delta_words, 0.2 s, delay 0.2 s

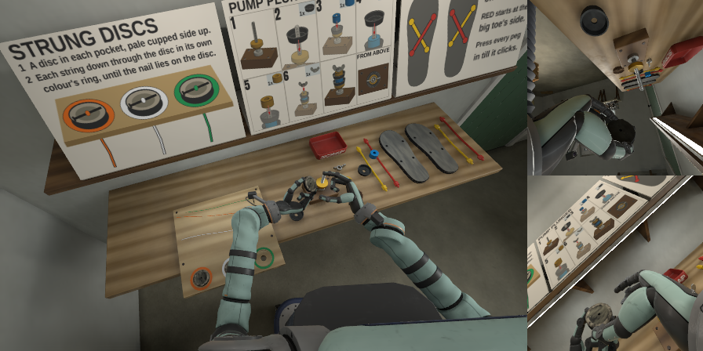R 146 612 355, -97 -4 25, 25 -4 97, 43, tips 13 1 104, 13 77 105, 5 37 62. L 102 622 362, 61 -51 61, -72 -67 17, 26, tips 12 -13 104, 13 -65 105, 5 -38 53. Base. Camera 802, -4 84 54, 100 4 0

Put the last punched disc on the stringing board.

R left 33 down 4 away 7 tipaway 0 open 1t499500501i500500500m500500499 L left 1 close 15t500488499i501512498m500500500 B500500500
